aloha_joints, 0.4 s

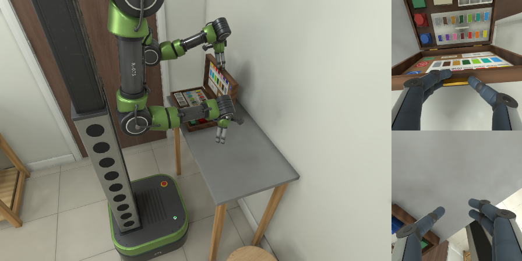R joints -3 -15 102 34 -63 120, 403 -149 913, 0 -1 -100, -59 -81 0, 44, tips 0 -31 146, 12 30 147, -12 30 147. L joints -10 8 104 -42 -100 -100, 539 218 1071, 13 0 -99, 18 98 2, 36, tips 0 29 144, 12 -17 144, -12 -31 146. Torso joints 825. Base. Camera -5 -854 1700, 27 68 -68, 94 -35 2
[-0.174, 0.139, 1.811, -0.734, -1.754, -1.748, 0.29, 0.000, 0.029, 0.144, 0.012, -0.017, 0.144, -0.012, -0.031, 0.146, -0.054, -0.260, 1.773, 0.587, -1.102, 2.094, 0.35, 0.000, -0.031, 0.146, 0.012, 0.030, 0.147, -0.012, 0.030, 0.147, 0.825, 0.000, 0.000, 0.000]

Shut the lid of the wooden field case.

[-0.252, -0.182, 2.105, -0.768, -1.692, -1.602, 0.17, 0.000, 0.014, 0.140, 0.012, -0.017, 0.144, -0.012, -0.015, 0.143, -0.053, -0.258, 1.771, 0.587, -1.103, 2.092, 0.35, 0.000, -0.031, 0.146, 0.012, 0.030, 0.147, -0.012, 0.030, 0.147, 0.825, 0.000, 0.000, 0.000]
